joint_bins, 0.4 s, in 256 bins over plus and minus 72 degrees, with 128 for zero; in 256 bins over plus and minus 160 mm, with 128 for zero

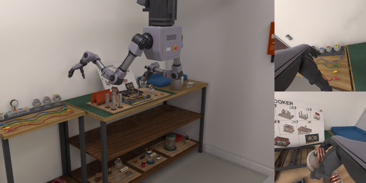R joints -1 13 99 4 -55 52, 521 -345 163, 27 34 -90, 78 -62 0, 75, tips 15 1 125, 24 90 126, 5 90 125, -14 86 122, -36 86 110. L joints 22 19 100 0 -84 34, 578 428 327, 12 -3 -99, -83 -55 -9, 96, tips 15 12 123, 26 -105 124, 5 -106 125, -16 -106 122, -40 -102 103. Torso joints 769. Base. Camera -1474 1831 897, 66 -69 -28, -72 -69 0

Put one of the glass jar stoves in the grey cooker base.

125 126 135 149 124 95 159 128 128 128 128 128 128 128 128 128 128 128 128 128 128 128 128 128 128 128 128 128 255 128 128 128 128 128 128 128 128 128 128 128 128 128 128 128 128 128 128 128
